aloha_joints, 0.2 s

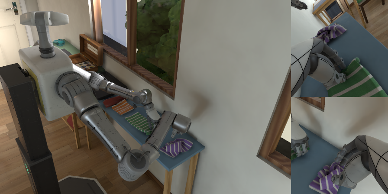R joints 5 62 -12 113 72 -55 16, 546 -396 152, -9 33 -94, 96 26 0, 32, tips 15 27 134, 26 75 135, 7 75 135, -11 43 71. L joints 47 4 -61 72 57 -55 -25, 567 -180 17, 0 1 -100, -5 100 1, 9, tips 16 -37 135, 26 -63 136, 7 -61 136, -11 -43 71. Torso joints 812. Base. Camera -282 -1148 1137, 52 65 -56, 79 -61 3
[0.829, 0.071, -1.071, 1.256, 0.998, -0.966, -0.428, 0.09, 0.016, -0.037, 0.135, 0.026, -0.063, 0.136, 0.007, -0.061, 0.136, -0.011, -0.043, 0.071, 0.080, 1.083, -0.202, 1.972, 1.259, -0.958, 0.274, 0.31, 0.015, 0.027, 0.134, 0.026, 0.075, 0.135, 0.007, 0.075, 0.135, -0.011, 0.043, 0.071, 0.812, 0.000, 0.000, 0.000]

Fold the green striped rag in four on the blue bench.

[0.824, 0.072, -1.071, 1.254, 1.001, -0.962, -0.434, 0.00, 0.017, -0.041, 0.134, 0.026, -0.057, 0.136, 0.007, -0.054, 0.136, -0.011, -0.043, 0.071, 0.081, 1.084, -0.202, 1.971, 1.259, -0.958, 0.274, 0.31, 0.015, 0.027, 0.134, 0.026, 0.075, 0.135, 0.007, 0.075, 0.135, -0.011, 0.044, 0.072, 0.812, 0.000, 0.000, 0.000]
